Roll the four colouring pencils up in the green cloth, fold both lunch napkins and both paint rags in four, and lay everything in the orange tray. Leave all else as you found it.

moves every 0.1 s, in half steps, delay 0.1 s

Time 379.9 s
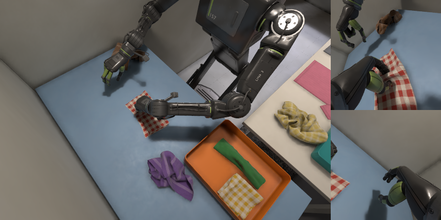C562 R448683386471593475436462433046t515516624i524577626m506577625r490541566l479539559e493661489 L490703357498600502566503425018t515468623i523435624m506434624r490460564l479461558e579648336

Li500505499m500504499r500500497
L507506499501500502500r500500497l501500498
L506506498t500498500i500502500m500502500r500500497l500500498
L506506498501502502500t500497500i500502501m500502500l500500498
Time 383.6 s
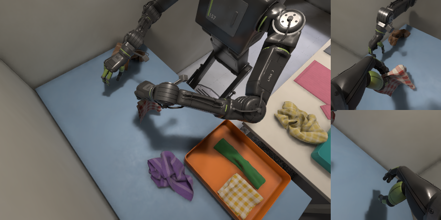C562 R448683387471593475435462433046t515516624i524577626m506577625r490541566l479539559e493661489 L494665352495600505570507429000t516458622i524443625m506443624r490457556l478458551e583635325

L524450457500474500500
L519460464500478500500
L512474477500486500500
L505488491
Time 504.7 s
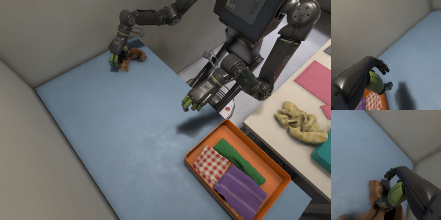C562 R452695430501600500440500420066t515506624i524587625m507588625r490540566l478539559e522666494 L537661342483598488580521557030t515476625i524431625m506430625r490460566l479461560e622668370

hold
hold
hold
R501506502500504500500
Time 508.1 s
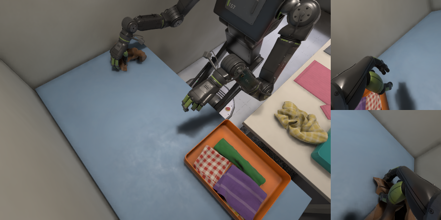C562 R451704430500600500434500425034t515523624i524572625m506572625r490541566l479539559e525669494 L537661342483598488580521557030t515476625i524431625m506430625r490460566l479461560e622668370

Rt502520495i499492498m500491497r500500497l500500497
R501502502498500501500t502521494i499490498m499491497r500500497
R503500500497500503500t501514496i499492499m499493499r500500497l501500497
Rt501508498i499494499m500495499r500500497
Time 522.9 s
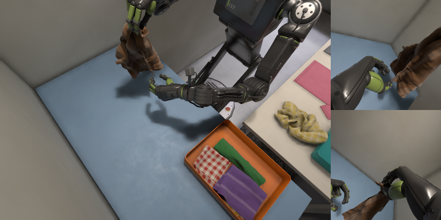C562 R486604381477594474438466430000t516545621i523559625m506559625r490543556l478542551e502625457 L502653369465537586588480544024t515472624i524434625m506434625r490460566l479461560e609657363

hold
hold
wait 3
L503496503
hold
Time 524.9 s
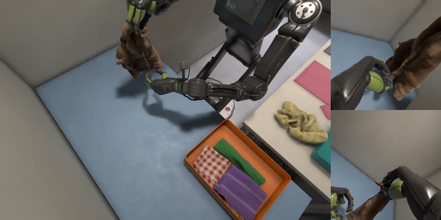C562 R486604381477594474438466430000t516545621i523559625m506559625r490543556l478542551e502625457 L498656378466536587588479544024t515472624i524434625m506434625r490460566l479461560e607658364

L498502510e499492493
hold
hold
L501498502
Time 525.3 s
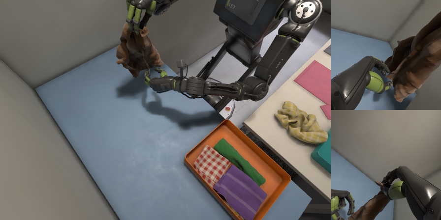C562 R486604381477594474438466430000t516545621i523559625m506559625r490543556l478542551e502625457 L497657381466536587588479544024t515472624i524434625m506434625r490460566l479461560e608656363

Lt500497500i500501500m500501500
Lt501489497i499505499m500505498r500500499l500500498
Lt500496499i500502500m500502499r500500501l499500500
Lt501489497i499506499m500506498r500499498l500500499
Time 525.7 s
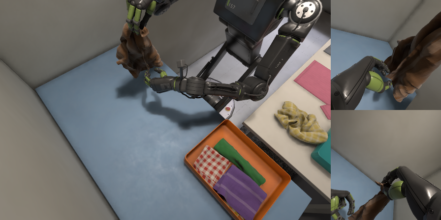C562 R486604381477594474438466430000t516545621i523559625m506559625r490543556l478542551e502625457 L497657381466536587588479544018t515469624i523435625m506435625r490460565l479461559e608656363

Lt500501500i501500500m500500501r500500501l500500501
Lt500492498i500505499m500504499r500500498l500499499
Lt499503501i501500500m500499501r500500501l500500501
Lt500494499i499504499m500504499r500500498l500500498
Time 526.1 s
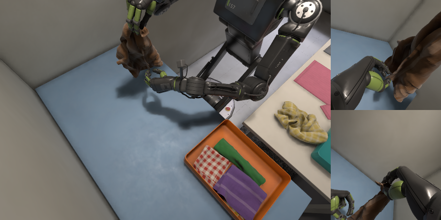C562 R486604381477594474438466430000t516545621i523559625m506559625r490543556l478542551e502625457 L497657381466536587588479544009t516463622i524439625m506439624r490460565l479461559e608656363

Lt499506502i500497501m500498501r500500501l500500501
Lt500498500i499501500m500502500r499500500l501500500
Lt499504502i501501501m500501501r500500502l501500501
Lt501496499i500502499m500502499r500500501
Lt500503502i501501501m500501501
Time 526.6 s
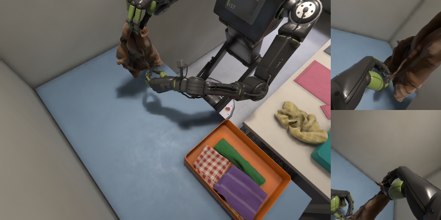C562 R486604381477594474438466430000t516545621i523559625m506559625r490543556l478542551e502625457 L497657381466536587588479544007t515463623i524441625m506441625r490460566l479461559e608656363

Lt501495499i499502500m500502500r500500499
Lt500499501i500502501m500503501r500500501
Lt500497500i500505500m500504500
Lt499498501m500504500r500500501
Lt499497500i500505500m500505500
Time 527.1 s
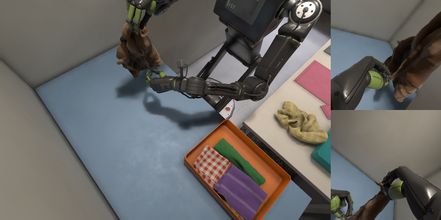C562 R486604381477594474438466430000t516545621i523559625m506559625r490543556l478542551e502625457 L497657381466536587588479544001t516460624i524444626m506444625r490460566l479461559e608656363

Lt500496500i500505500m500505500
Lt500495500i500505499m500505500
Li500506499m500505500
Lt500494499i499503499m500502499
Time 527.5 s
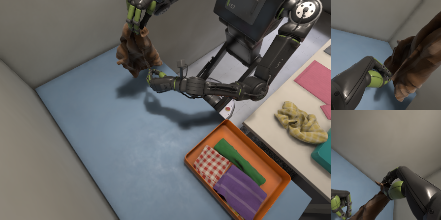C562 R486604381477594474438466430000t516545621i523559625m506559625r490543556l478542551e502625457 L497657381466536587588479544000t515458625i524449626m507449626r490460566l479461559e608656363

Lt501488495i498506498m499506496r500500498l500500499
Lt502478491i496511496m498511494r500500497l500500497
Lt503473487i495514494m498514492r500500497
Lr500500497l501500497
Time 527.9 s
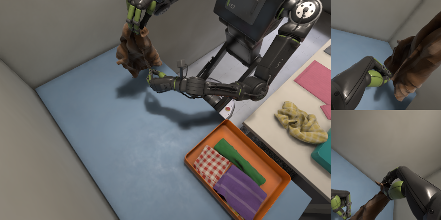C562 R486604381477594474438466430000t516545621i523559625m506559625r490543556l478542551e502625457 L497657381466536587588479544000t515456625i524451625m505451625r490460564l479461557e608656363

Lr500500497l501499498
Li501515494r500500497l501499498
Lr500500497l500500498
Lr500500497l500500498
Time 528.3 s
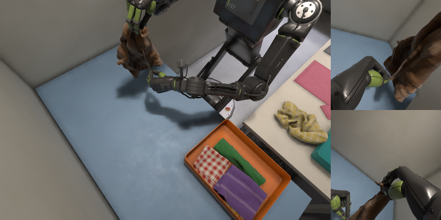C562 R486604381477594474438466430000t516545621i523559625m506559625r490543556l478542551e502625457 L497657381466536587588479544000t513457625i517450625m506451625r490460561l479460554e608656363

Ll500500498
Lr500499498l500499498
hold
Ll500499499
Lr499499499l500499499
hold
Lr499499499
Lr500498499
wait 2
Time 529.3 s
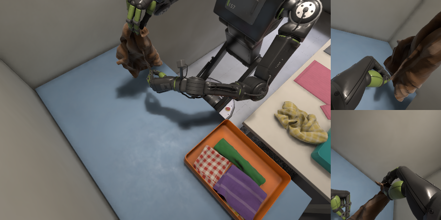C562 R486604381477594474438466430000t516545621i523559625m506559625r490543556l478542551e502625457 L497657381466536587588479544000t513457625i517450625m506452625r490457556l478458551e608656363

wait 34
Lt505480491i503511496m500507495r500501502l500501501
Lt503495497i505502499m500498499r500503503l501501503
Lt502507500i503494500m500490500r500502508l500501505
Lt501509500i502489501m500490500r500501505l500501504
Li501491501r500500503
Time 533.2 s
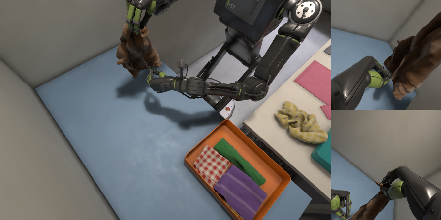C562 R486604381477594474438466430000t516545621i523559625m506559625r490543556l478542551e502625457 L497657381466536587588479544000t514458624i522450626m506448625r490460560l479460554e608656363

Li501495500r500500502l500500502
Lt500501500
Lt500504500i500496499m500496500r500500502l500500502
Lt500505500i500494499m500495500r500500502
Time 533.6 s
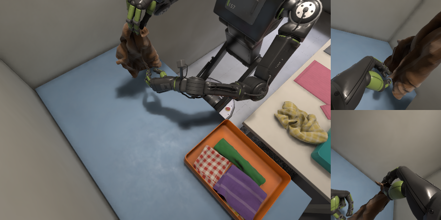C562 R486604381477594474438466430000t516545621i523559625m506559625r490543556l478542551e502625457 L497657381466536587588479544010t515466624i523441626m506440625r490460564l478460557e608656363

Li500495500
Ll501500501
Lt500505500i500495500m500495500
Lt500505500i500495500
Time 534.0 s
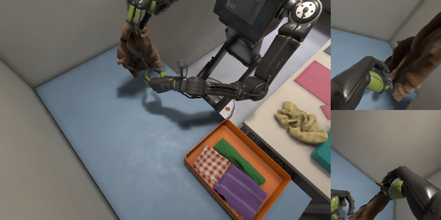C562 R486604381477594474438466430000t516545621i523559625m506559625r490543556l478542551e502625457 L497657381466536587588479544020t515470624i523436625m506436625r490460566l478460558e608656363

Ll500501501
hold
hold
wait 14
L503496497t500505500i500496500m500496500
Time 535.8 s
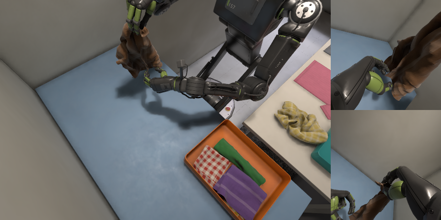C562 R486604381477594474438466430000t516545621i523559625m506559625r490543556l478542551e502625457 L497657381466536587588479544029t515475624i523431625m506431625r490460566l478461560e608656363

L503496495
L504494489
L506492485t500501500
L507492484
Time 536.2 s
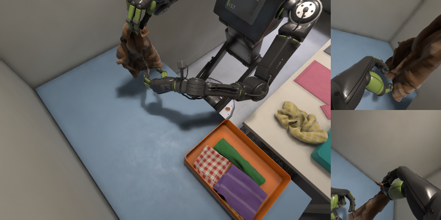C562 R486604381477594474438466430000t516545621i523559625m506559625r490543556l478542551e502625457 L497656379466536587588479544038t515480624i523427625m506427625r490460566l478461560e608656362

L506492485
L506490485
L506490485
L506492485
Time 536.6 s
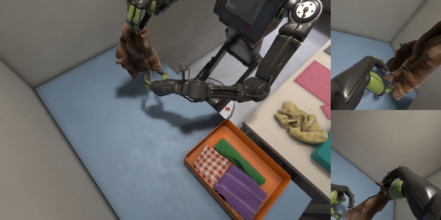C562 R486604381477594474438466430000t516545621i523559625m506559625r490543556l478542551e502625457 L498655375465536587588479544038t515480624i523427625m506427625r490460566l478461560e608655361

L506492485
L505492488
L504494492
hold
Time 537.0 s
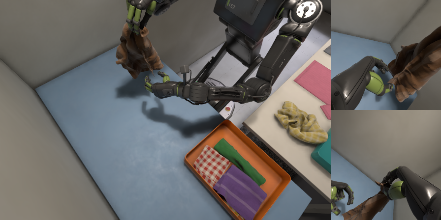C562 R486604381477594474438466430000t516545621i523559625m506559625r490543556l478542551e502625457 L499653372466536587588479544038t515480624i523427625m506427625r490460566l478461560e608654359

hold
hold
hold
hold
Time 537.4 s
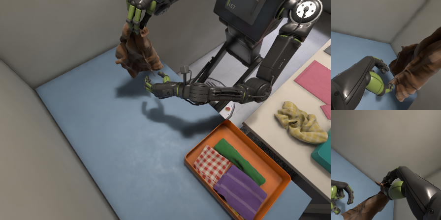C562 R486604381477594474438466430000t516545621i523559625m506559625r490543556l478542551e502625457 L499653371466536587588479544038t515480624i523427625m506427625r490460566l478461560e608654359

hold
hold
hold
hold
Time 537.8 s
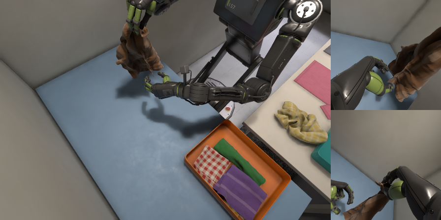C562 R486604381477594474438466430000t516545621i523559625m506559625r490543556l478542551e502625457 L499653371466536587588479544038t515480624i523427625m506427625r490460566l478461560e608654359

hold
hold
hold
hold
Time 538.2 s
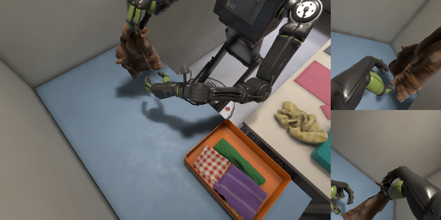C562 R486604381477594474438466430000t516545621i523559625m506559625r490543556l478542551e502625457 L499653371466536587588479544038t515480624i523427625m506427625r490460566l478461560e608654359

hold
hold
hold
hold
hold
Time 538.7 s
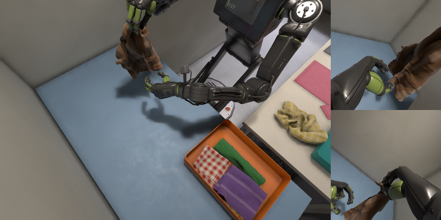C562 R486604381477594474438466430000t516545621i523559625m506559625r490543556l478542551e502625457 L499653371466536587588479544038t515480624i523427625m506427625r490460566l478461560e608654359

hold
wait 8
L501500504
L499502508
L497504515
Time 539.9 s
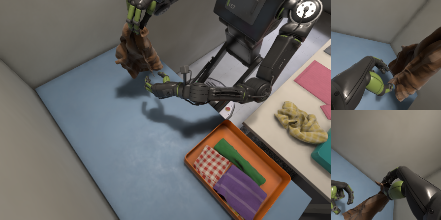C562 R486604381477594474438466430000t516545621i523559625m506559625r490543556l478542551e502625457 L499654371466536587588479544038t515480624i523427625m506427625r490460566l478461560e608654359

L496504517
L495504519
L495506519
L495506519
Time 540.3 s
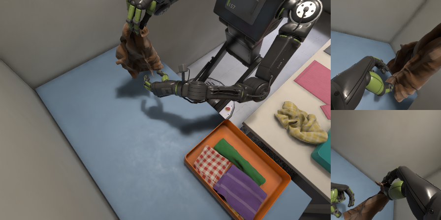C562 R486604381477594474438466430000t516545621i523559625m506559625r490543556l478542551e502625457 L497655375466536587588479544038t515480624i523427625m506427625r490460566l478461560e608655361

L496506517
L496506517
L496506517
L497504515
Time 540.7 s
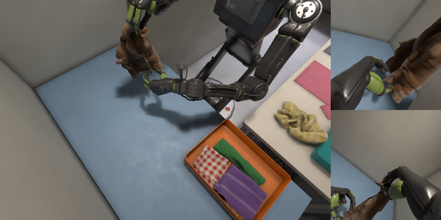C562 R486604381477594474438466430000t516545621i523559625m506559625r490543556l478542551e502625457 L496657378466536587588479544038t515480624i523427625m506427625r490460566l478461560e607656363

L499502511
hold
hold
hold
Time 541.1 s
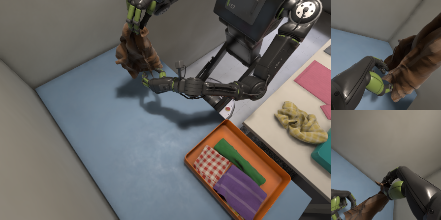C562 R486604381477594474438466430000t516545621i523559625m506559625r490543556l478542551e502625457 L495658380466536587588479544038t515480624i523427625m506427625r490460566l478461560e606656364

Lt500497500i500501500m500501500
Lt501489498i500505499m500504499r500500498l501500498
Lt500497500i500502500m500501500r500500499l501500500
Lt501489498i500506499m500505499r500500498l500500499
Lt500500501i500501500m500501500r500500501l500500501
Lt501490498i499505499m500505499r500500499l500499499
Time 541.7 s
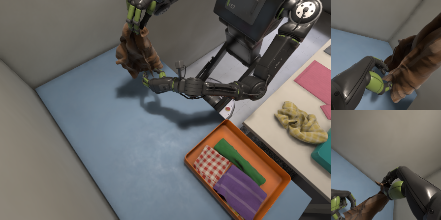C562 R486604381477594474438466430000t516545621i523559625m506559625r490543556l478542551e502625457 L495658380466536587588479544027t515472623i523431625m506430624r490460565l479461559e606656364

Lt499505501i500500501m500500501r500500501l500500501
Lt500497499i500502500m500502500l501500500
Lt499504502i501501501m500502501l500500501
Lt500495499i500502499m500502499
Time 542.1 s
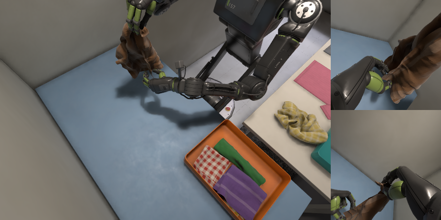C562 R486604381477594474438466430000t516545621i523559625m506559625r490543556l478542551e502625457 L495658380466536587588479544022t515470623i523433625m506433625r490460565l479461559e606656364

Lt500503501i500501500m500501501
hold
Lt500500501i500502501m500503501
Li500503500m500504500
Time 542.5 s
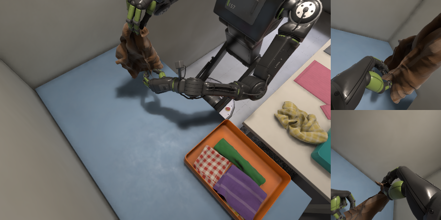C562 R486604381477594474438466430000t516545621i523559625m506559625r490543556l478542551e502625457 L495658380466536587588479544021t515471624i523435625m506435625r490460566l479461560e606656364

Li500501500m500502500
Lt500490497i500504499m500505498r500500499l500500499
Lt499496500i500504500m500505500r500500501l501500500
Lr500500501
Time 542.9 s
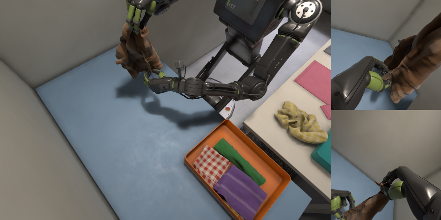C562 R486604381477594474438466430000t516545621i523559625m506559625r490543556l478542551e502625457 L495658380466536587588479544010t515464623i523439625m506440624r490460565l478461559e606656364

Li500503501l500500501
Lt501494498i500503499m500503498r500500499l500500499
Lt501500500i500501500m500501500r499500500l500501500
Lt500501500m500499500l500501500
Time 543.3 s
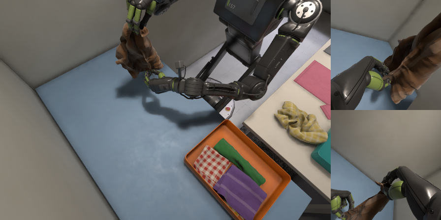C562 R486604381477594474438466430000t516545621i523559625m506559625r490543556l478542551e502625457 L495658380466536587588479544003t515462623i523443625m506444624r490460566l479461559e606656364

Lt500499501i500503501m500503501l500500501
Li500505500m500504500
Lt500496500i500506499m500505500r501500500
Lt500496500i500506499m500505500
Lt500496500m500505500
